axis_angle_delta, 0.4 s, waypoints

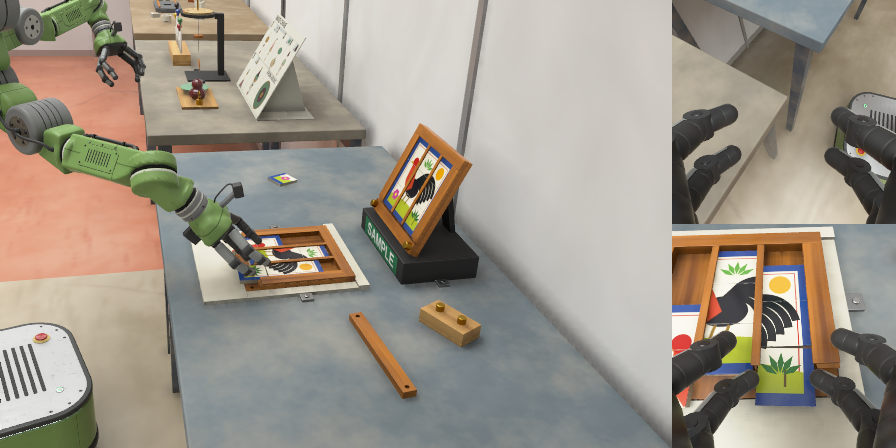R 455 -651 851, 68 -18 -71, -26 -97 0, 70, tips 18 -43 145, 18 43 145, -18 29 146, -18 -29 147. L 494 335 945, 18 -68 -71, -97 -26 0, 70, tips 18 43 145, 18 -43 145, -18 -43 145, -18 42 146. Base. Camera -51 -1725 1510, 48 76 -44, 86 -51 7

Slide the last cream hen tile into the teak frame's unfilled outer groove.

right position: 4.9 7.3 4.3; rotation: 0.02 -0.17 0.99 3.2; gripper: 7.0; thumb: 0.0 0.0 0.0; index: 0.0 0.0 0.0; middle: 0.0 1.3 -0.1; ring: 0.0 -1.3 -0.2
left position: 0.0 0.1 0.0; gripper: 7.0; thumb: 0.0 0.0 0.0; index: 0.0 0.0 -0.1; middle: 0.0 0.1 0.0; ring: 0.0 -0.1 0.0
base: 0.0 0.0 0.0
